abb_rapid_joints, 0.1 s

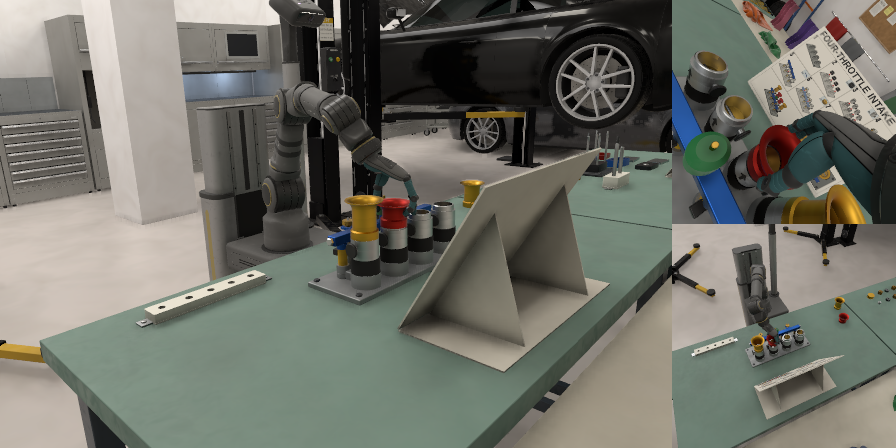R joints 16 17 -8 81 32 60 -53, 538 -105 149, -3 2 -100, 94 35 -2, 57, tips 12 3 105, 18 79 107, 3 66 105. Torso joints 431. Base. Camera 1188 -921 419, -68 68 -28, 71 70 -4
MoveAbsJ [15.8,16.7,-7.9,80.6,31.8,59.8,-53.1], vmax, fine, tool0;
g_MoveTo 56.8;
Set_thumb [12.5,2.9,104.8];
Set_index [17.9,78.8,106.9];
Set_middle [3.4,65.8,105.0];
Set_torso [430.5];
Set_base [0.0,0.0,0.0];

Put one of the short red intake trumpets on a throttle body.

MoveAbsJ [15.9,16.8,-7.8,81.7,32.1,58.6,-53.8], vmax, fine, tool0;
g_MoveTo 42.1;
Set_thumb [14.0,37.3,101.1];
Set_index [17.2,57.2,107.7];
Set_middle [3.7,52.1,101.9];
Set_base [0.1,0.0,0.0];
